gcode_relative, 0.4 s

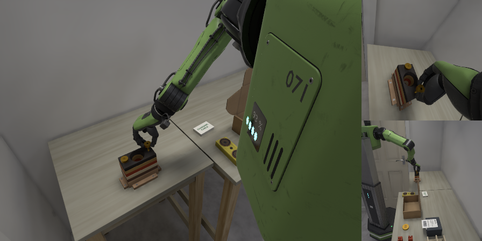R 290 -429 146, -4 -2 -100, 94 -34 -3, 18, tips 15 32 124, 24 65 125, 6 65 125, -10 43 56. Base. Camera 212 136 686, -5 -78 -62, -100 8 -2

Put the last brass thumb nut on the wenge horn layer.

G91 G1 X0.0 Y0.3 Z-6.7 A0.5 B-0.8 C0.0 S3.0
